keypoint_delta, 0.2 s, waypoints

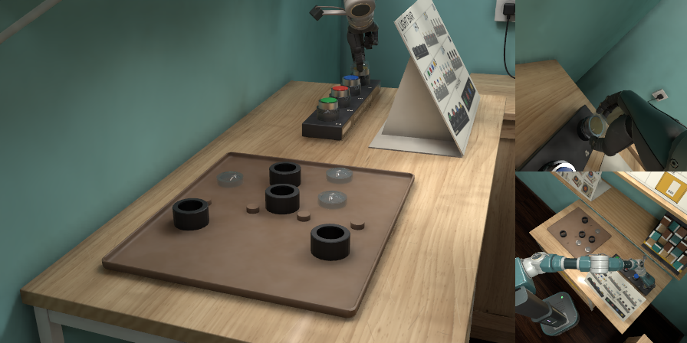R 249 401 1646, 15 98 10, 11 -12 99, 43, tips 14 17 124, 24 75 126, 6 75 125, -10 43 56, -22 42 51. Base. Camera 494, -1 39 92, 100 3 0

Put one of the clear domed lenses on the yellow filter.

R501500501504499517501501487t501514498i499492498m500494498r500500500l501500500
